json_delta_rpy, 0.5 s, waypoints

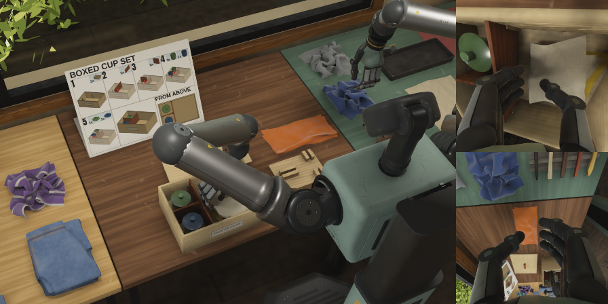R 501 -250 245, 0 14 -99, -100 -1 0, 24, tips 0 -22 145, 23 20 146, 0 20 146, -23 20 147. L 368 316 68, 0 23 -97, 1 -97 -23, 25, tips 0 22 145, 23 -21 147, 0 -21 147, -23 -21 147. Base. Camera -522 776 1554, 55 -30 -78, -42 -91 5

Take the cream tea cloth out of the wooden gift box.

{"right": {"position": {"x": -0.2, "y": -0.4, "z": 0.0}, "thumb": {"thumb_x": 0.0, "thumb_y": -0.7, "thumb_z": -0.3}, "index": {"index_x": 0.0, "index_y": 0.2, "index_z": 0.0}, "middle": {"middle_x": 0.0, "middle_y": 0.7, "middle_z": -0.1}, "ring": {"ring_x": 0.0, "ring_y": 0.1, "ring_z": -0.1}}, "left": {"position": {"x": -0.1, "y": -0.2, "z": -27.8}, "rotation": {"roll": 0.0, "pitch": -0.1, "yaw": 0.0}, "thumb": {"thumb_x": 0.0, "thumb_y": 0.2, "thumb_z": 0.0}, "index": {"index_x": 0.0, "index_y": -0.1, "index_z": 0.0}, "middle": {"middle_x": 0.0, "middle_y": -0.1, "middle_z": -0.1}, "ring": {"ring_x": 0.0, "ring_y": -0.1, "ring_z": -0.1}}}
